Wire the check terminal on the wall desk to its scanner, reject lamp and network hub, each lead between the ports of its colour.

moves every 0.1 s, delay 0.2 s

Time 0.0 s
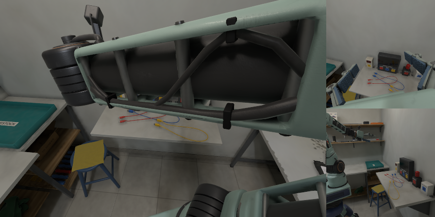C543 R465540356489529595593471520138e548504247

hold
B501502498
B504506494
B508511488
B513517481
B516523475
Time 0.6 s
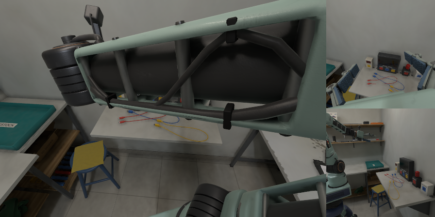C543 R465540356488529595593471520138e548504247

B519527471
B522530468
B525532464
B526534462
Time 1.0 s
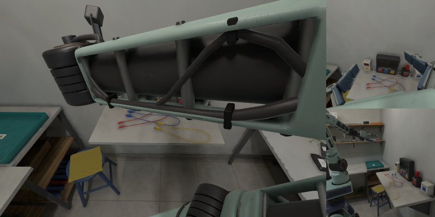C543 R465540356489529595593471520138e548504247

B526535462
B524534463
B524532464
B522530466
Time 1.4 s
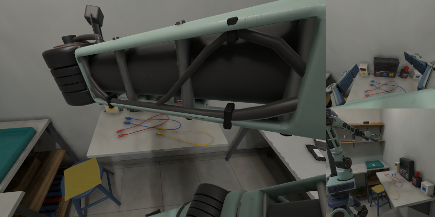C543 R465540356489529595593471520138e548504247

B520527470
B517523475
B514519480
B509513485
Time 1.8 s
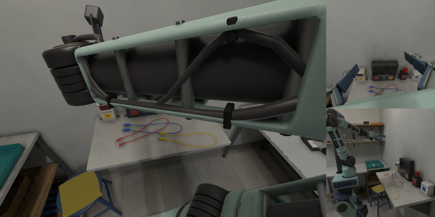C543 R465540356489529595593471520138e548504247

B505507492
hold
hold
hold
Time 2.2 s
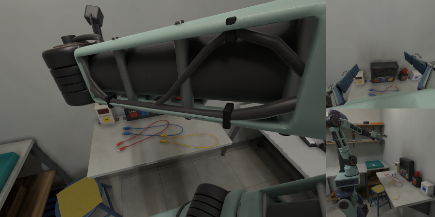C543 R465540356489529595593471520138e548504247

hold
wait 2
R500503501499500501500
R500508502497501504500
R499514503494503508500
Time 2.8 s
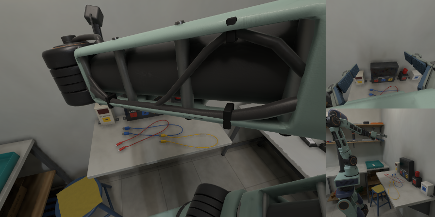C543 R465540356489529595593471520138e548504247

R499519504491504511500
R498525505489505515500
R498530506487507518500
R497534506485509522500
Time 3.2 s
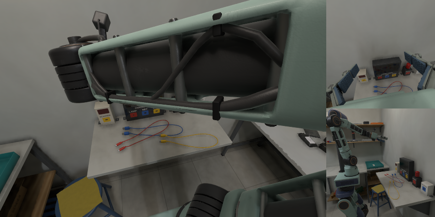C543 R465547358488537592597486518138e546503248

R497537505483512525500
R497540505481515528500
R496541505480518531500
R495540506479522533500e486496515
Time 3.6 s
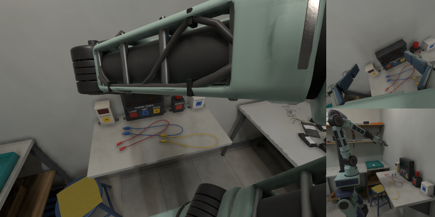C543 R463563360486553583597524501138e540502252

R495538506479525535500e485497516
R495535508479529537500e484497515
R496532511479533538500e483498515
R497529514480536540500e482499516
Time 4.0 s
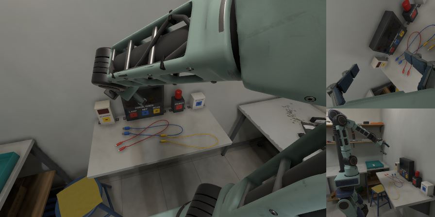C543 R461581363481569570566562457138e533500259

R500526517483534535500
R504525516488521515500
R506529511492507496500
R505533507492500490500
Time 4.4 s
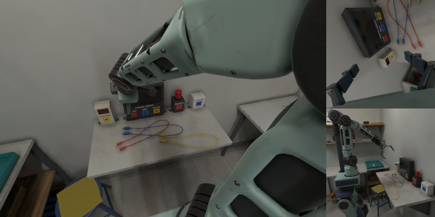C543 R461593370475575561499563422138e524500266

R506535506491498490500e478504527
R507537504489498492500e484506532
R507541502487498494500e487508538
R503540500486498496500e492510537
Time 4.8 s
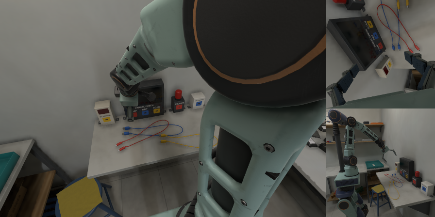C543 R463606373486585551505552415138e514502277

R501533497487498499500e497510535
R501530496487498501500e502511535
R499527496487498503500e507511533
R497524495487498504500e510512531
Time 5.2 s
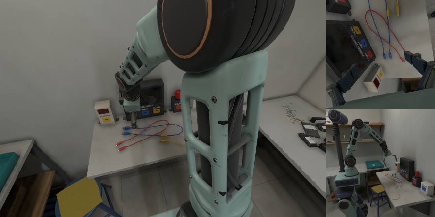C543 R464623372489594532510533406138e512506293

R496519495488498505500e513512529
R495514496490498507500e516512526
R494510496491499508500e518511523
R493506497491499508500e518511521
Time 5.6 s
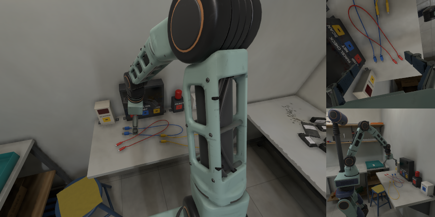C543 R463633370482597513511515402138e518511306

R493503499493499508500e518511518
R494501500494499508500
R495500500495499507500
R496499501496499506500
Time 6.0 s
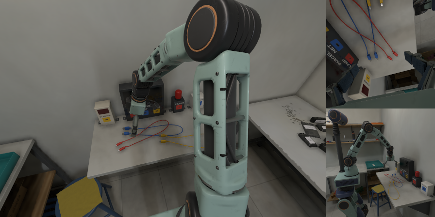C543 R460635369471596501511505401138e525516314

R496498501497500505500
R497498500498500504500
hold
R500500500500500501500
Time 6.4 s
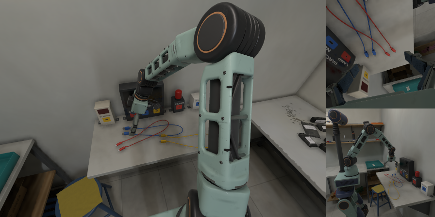C543 R458635369462593496512500401138e529518317

hold
hold
R499503502500500500460
R497508505500500500460
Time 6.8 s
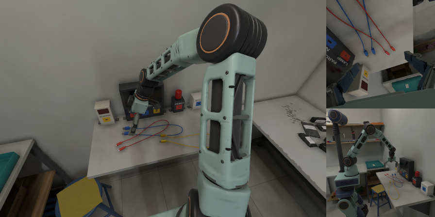C543 R458634370461592495512500401138e530518317

R494515510500500500460
R492521513500500500460
R492524514500500500460
R492523513500500500460
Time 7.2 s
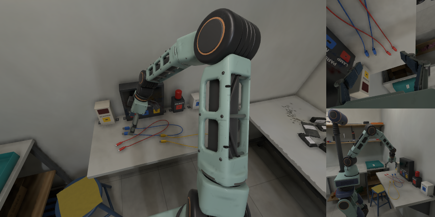C543 R456639373461592495512500401107e528523323

R494517510500500500460
R496511507501500500460
R498505503501501500470
hold
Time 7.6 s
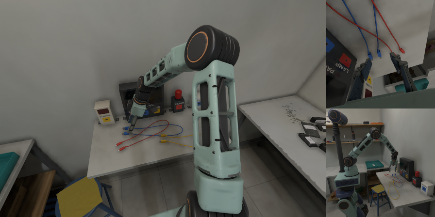C543 R453648377461592494513499401049e526530329

hold
hold
R504496501500499500500
R508493502
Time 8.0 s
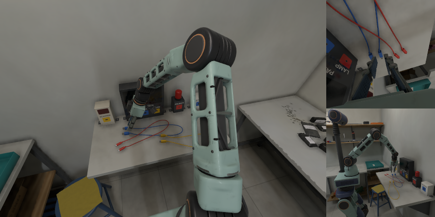C543 R453649378461592495512500401026e525529329

R506500502500499501500
R501511501
R495521500
R490525499
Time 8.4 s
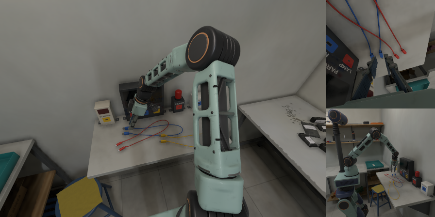C543 R455648379461592495513500401026e527530330

R488525498
R487521498
R488513498
R490505499
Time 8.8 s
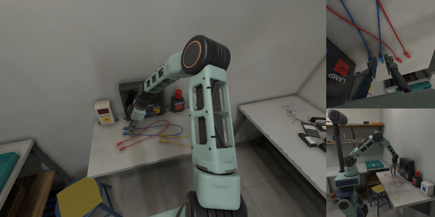C543 R451659378461592494513500401026e523537335

R495501500
hold
hold
R500500499500500500474
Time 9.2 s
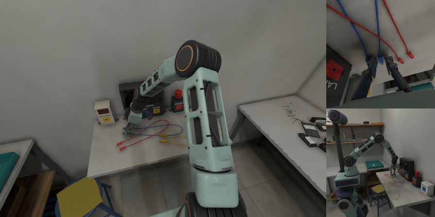C543 R447661378461592495513500401026e521538336

hold
R500500500
hold
hold
hold
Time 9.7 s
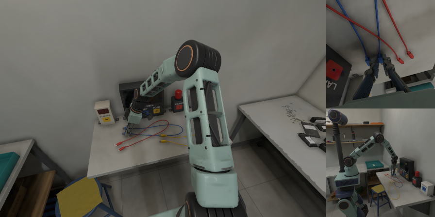C543 R447661378461592495513500401013e521538336

R500499500
R500496500
R500492500
R501486501499501501500
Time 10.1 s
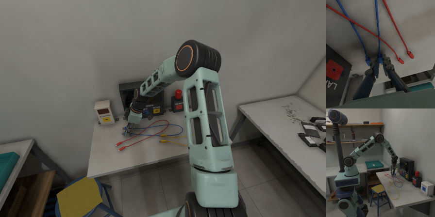C543 R447661378461592495513500401012e521537335

R503481502497502502500
R507479503494504504500
R510480505491507506500
R513482507489509508500
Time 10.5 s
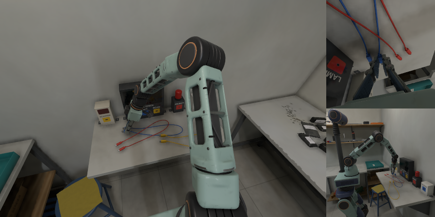C543 R448654378459591493511497401012e525535333

R514483507487510509500
R514484507487510509500
R514484508487510509500
R515485508487510509500
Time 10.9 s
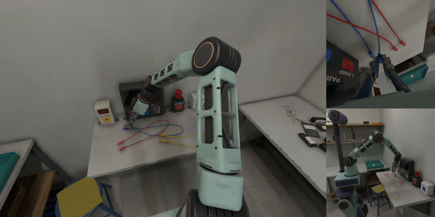C543 R454646381447583485498481402012e536537335

R515486508487510508500
R514489508487511509500
R514493508487511509500
R515497508487510509500
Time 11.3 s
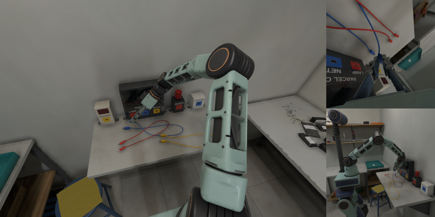C543 R460639385434572479487461409012e546542336

R515499508487510509500
R515500508487511509500
R515500508487511509500
R515500508487510508500
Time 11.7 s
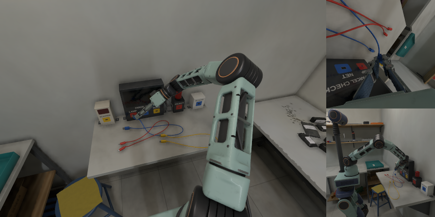C543 R467638388421558478480442421012e555550337

R515500508487510508500
R514500508488510509500
R515500509487511509500
R515500509487511509500
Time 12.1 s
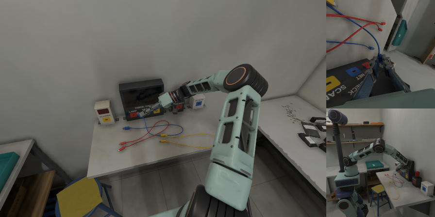C543 R473638392411542481477425438012e564559338

R514501508487511509500
R515502508487510508500
R515502508488510508500
R515503509488511509500
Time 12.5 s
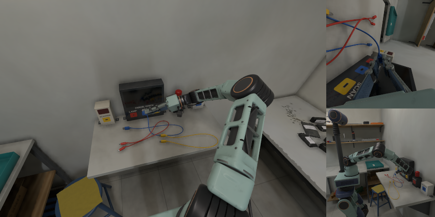C543 R480638395404527489480412458012e571566336

R515503508487511509500
R515504508487510509500
R515504508488510508500
R514503508488510508500
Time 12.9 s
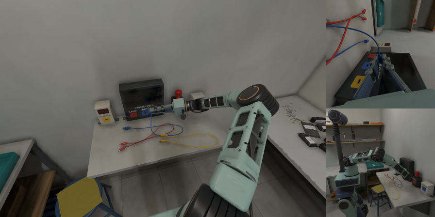C543 R486639399401513501487403479012e577574334

R512502507489509507500
R509502505492507505500
R506502503495504503500
R503501502498502502500
